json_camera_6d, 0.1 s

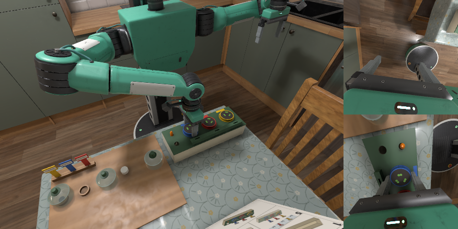R 76 55 711, 6 70 71, -40 -63 66, 57. L 454 -365 818, 7 70 71, -91 34 -25, 110. Camera 635, -6 -70 -71
{"right": {"position": [0.076, 0.055, 0.711], "rotation": [-0.912, 0.327, -0.246, -0.405, -0.633, 0.660], "gripper": 0.057}, "left": {"position": [0.454, -0.365, 0.818], "rotation": [0.419, 0.624, -0.659, -0.905, 0.342, -0.252], "gripper": 0.110}}

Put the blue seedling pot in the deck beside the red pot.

{"right": {"position": [0.077, 0.058, 0.715], "rotation": [-0.913, 0.326, -0.246, -0.404, -0.633, 0.660], "gripper": 0.053}, "left": {"position": [0.454, -0.365, 0.818], "rotation": [0.419, 0.624, -0.660, -0.905, 0.342, -0.252], "gripper": 0.110}}
